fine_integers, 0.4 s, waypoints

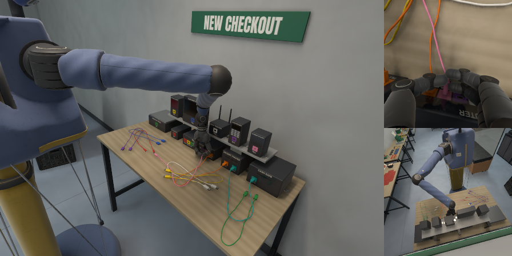R 758 -391 38, 1 -12 -99, -3 99 -12, 0, tips 0 -12 159, 15 4 159, -15 11 161. Base. Camera -145 -1050 787, 68 58 -45, 67 -74 6
75849,-39067,3850,-543,31300,-1957,0,0,-1191,15885,1517,382,15938,-1517,1072,16055,0,0,0

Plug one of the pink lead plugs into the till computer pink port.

77051,-39127,4120,-532,31271,-1943,58,0,27,15094,1517,-549,15433,-1517,-20,15461,-7,0,-2
